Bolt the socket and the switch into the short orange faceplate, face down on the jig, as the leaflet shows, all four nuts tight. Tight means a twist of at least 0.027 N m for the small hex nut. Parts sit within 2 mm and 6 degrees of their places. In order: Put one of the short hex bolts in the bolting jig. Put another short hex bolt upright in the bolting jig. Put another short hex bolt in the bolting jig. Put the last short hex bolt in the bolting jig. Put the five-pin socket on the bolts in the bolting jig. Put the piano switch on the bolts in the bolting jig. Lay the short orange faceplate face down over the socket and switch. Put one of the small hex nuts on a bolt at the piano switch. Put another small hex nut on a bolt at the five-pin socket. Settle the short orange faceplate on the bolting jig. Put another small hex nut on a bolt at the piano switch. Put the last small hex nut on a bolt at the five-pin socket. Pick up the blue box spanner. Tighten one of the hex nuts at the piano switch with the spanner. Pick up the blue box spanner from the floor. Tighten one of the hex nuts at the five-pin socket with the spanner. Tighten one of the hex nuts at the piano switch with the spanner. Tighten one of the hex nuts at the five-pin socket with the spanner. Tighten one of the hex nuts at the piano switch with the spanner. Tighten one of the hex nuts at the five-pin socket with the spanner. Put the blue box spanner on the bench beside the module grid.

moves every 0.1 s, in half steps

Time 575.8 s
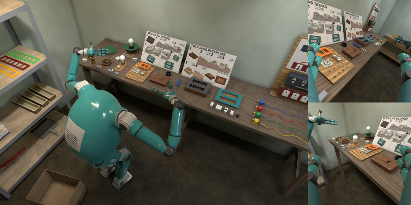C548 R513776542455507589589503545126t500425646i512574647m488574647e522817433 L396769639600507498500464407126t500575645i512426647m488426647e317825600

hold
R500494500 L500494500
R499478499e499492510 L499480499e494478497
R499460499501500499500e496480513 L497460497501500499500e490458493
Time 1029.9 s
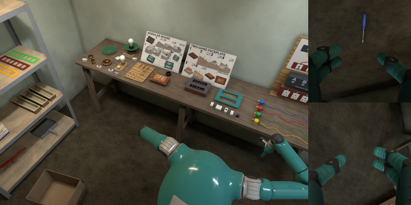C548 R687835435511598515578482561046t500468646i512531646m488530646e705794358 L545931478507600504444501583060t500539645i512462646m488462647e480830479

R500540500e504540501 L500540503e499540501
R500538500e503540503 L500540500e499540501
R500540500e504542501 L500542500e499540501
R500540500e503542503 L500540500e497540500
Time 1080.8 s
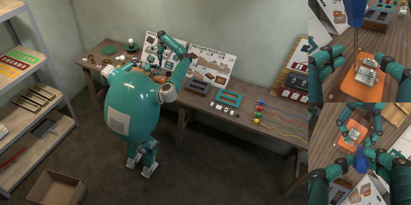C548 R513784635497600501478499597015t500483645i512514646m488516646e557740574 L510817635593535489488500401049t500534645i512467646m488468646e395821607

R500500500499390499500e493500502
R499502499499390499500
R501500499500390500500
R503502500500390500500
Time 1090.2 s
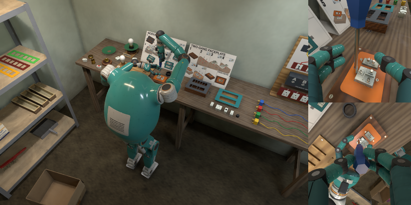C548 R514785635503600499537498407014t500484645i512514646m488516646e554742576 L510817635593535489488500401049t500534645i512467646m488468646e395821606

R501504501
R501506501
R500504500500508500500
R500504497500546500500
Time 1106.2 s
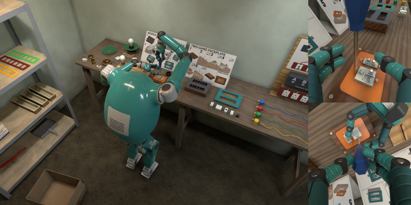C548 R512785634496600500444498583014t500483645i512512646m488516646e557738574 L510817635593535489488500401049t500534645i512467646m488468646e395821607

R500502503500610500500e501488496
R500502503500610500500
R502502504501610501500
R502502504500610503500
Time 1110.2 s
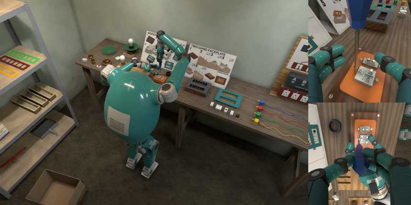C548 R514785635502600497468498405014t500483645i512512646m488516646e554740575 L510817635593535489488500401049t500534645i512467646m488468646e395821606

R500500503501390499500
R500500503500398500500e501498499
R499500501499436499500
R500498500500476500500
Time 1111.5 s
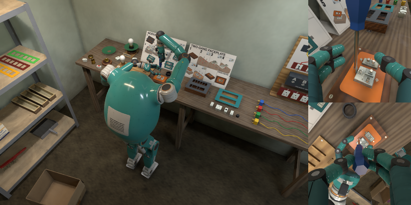C548 R514786635503600499537498407014t500483645i512512646m488516646e554741575 L510817635593535489488500401049t500534645i512467646m488468646e395820606

R500504500500548500500
R499504499501596501500
R500504497501614501500e501498501
R500504497499616501500
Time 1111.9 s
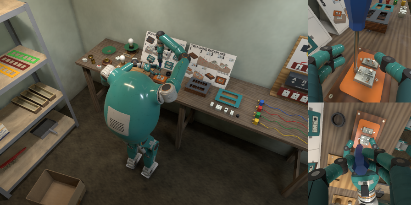C548 R514786635502600498482499402014t500483645i512512646m488516646e554741575 L510817635593535489488500401049t500534645i512467646m488468646e395821606

R499504499499616501500
R499504499500608500500
R500504500500568500500e501496499
R500504500500526500500
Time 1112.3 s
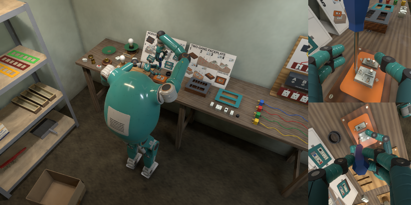C548 R513786634500600497421498439014t500483645i512512646m488516646e554740575 L510817635593535489488500401049t500534645i512467646m488468646e395821607

hold
hold
R500504500499548501500
R500504500499596501500
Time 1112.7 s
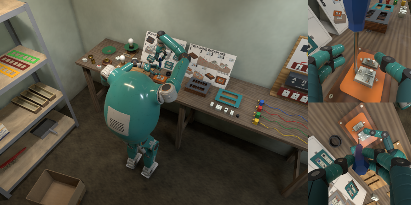C548 R513786634499600496408498460014t500483645i512512646m488516646e555740575 L510817635593535489488500401049t500534645i512467646m488468646e395821606

R500504500500614500500e506498497
R497504500500616500500
R497504500500618503500
R499504501500610503500e507494496
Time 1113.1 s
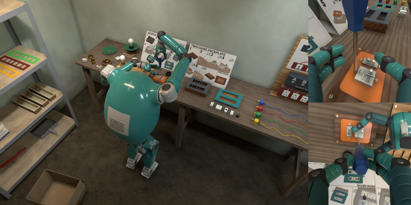C548 R512786634497600498406498534014t500483645i512512646m488516646e556740575 L510817635593534489488500401049t500534645i512467646m488468646e395821606

R501504501500568500500
hold
R500504500500504500500
hold
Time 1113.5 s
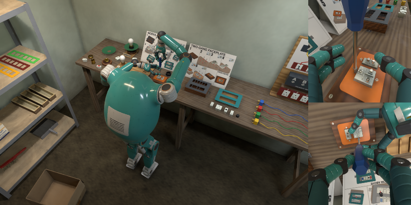C548 R513786634497600499420498560013t500484645i512512646m488516646e556739574 L510817635593535489488500401049t500534645i512467646m488468646e395820606

hold
hold
hold
hold
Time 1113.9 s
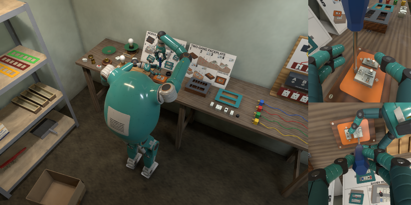C548 R512786634497600499420498560013t500484645i512512646m488516646e556739574 L510817635593535489488500401049t500534645i512467646m488468646e395820606

R500504503499550501500
R500504503499598501500
R500504503499614501500
R500504503500616500500e504490496
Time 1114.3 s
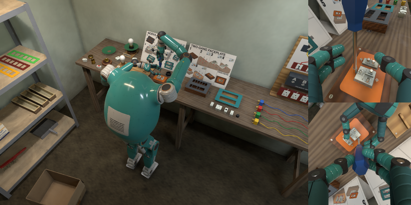C548 R512786635496600501475498597013t500484645i512512646m488516646e557739574 L510817635593535489488500401049t500534645i512467646m488468646e395820606

R500504503500616500500
R500504503501608501500
R501502501501568501500
R503502500500526500500
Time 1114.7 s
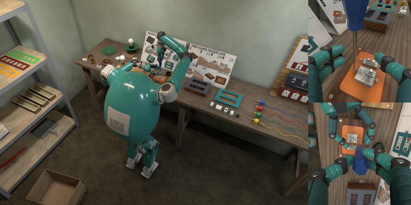C548 R512786635497600503536498593013t500484645i512512646m488516646e557737573 L510817635593535489488500401049t500534645i512467646m488468646e395821606

hold
hold
R501504501499542501500e499492499
R501504501499582501500
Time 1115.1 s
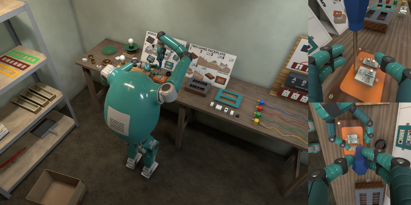C548 R513786635498600503555499583013t500483645i512512646m488516646e557736573 L510817635593535489488500401049t500534645i512467646m488468646e395820606

R501504501500598500500
R501504501500600500500
R501504501501602501500e497490500
R503504500501602501500
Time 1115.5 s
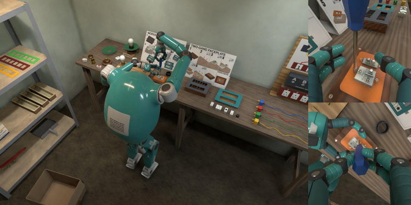C548 R513786636501600504597498524013t500484645i512512646m488516646e556734573 L510817635593535489488500401049t500534645i512467646m488468646e395821606

R503502500499600501500
R503504500499594501500e492488500
R501504501500560500500
hold
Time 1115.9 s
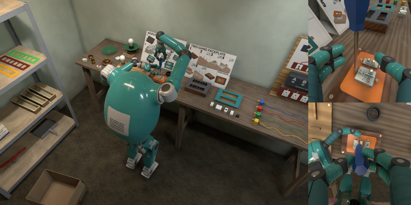C548 R513786636502600502596499471013t500484645i512512646m488516646e555732573 L510817635593535489488500401049t500534645i512467646m488468646e395820606

R501504501500504500500
hold
R500502500
R500498500500496500500
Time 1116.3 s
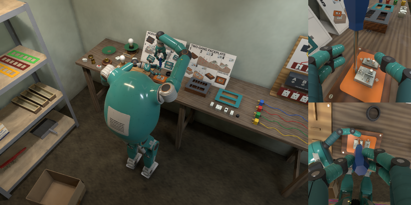C548 R513786636502600502595499470013t500483645i512512646m488516646e555732573 L510817635593535489488500401049t500534645i512467646m488468646e395820606

R500490500500494500500
R501482501
R501476501500492500500
R500476500500460500500 L500496500500500497500
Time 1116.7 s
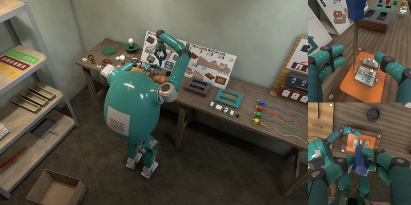C548 R513782636502600502598499478013t500483645i512512646m488516646e554730573 L510817635593534489488500401049t500534645i512467646m488468646e395820606

R499476499500424500500 L500490500500500494500
R499484499501406499500 L499480501500500492500
R497494497501400499500e507504498 L500470503498500490500
R498500496500396497500 L500464503498500487500
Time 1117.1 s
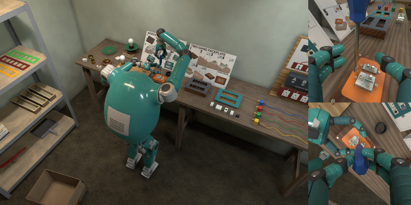C548 R513779635500600504588498547013t500483645i512512646m488516646e556731572 L510811636595528489488500401049t500534645i512467646m488468646e395821606

R498500496501396499500 L500462503500500486500
R500500497500398500500 L501462501498500484500
R501500499500398500500e506508500 L501460501497500486500
R501502499500396500500 L500460503497500486500
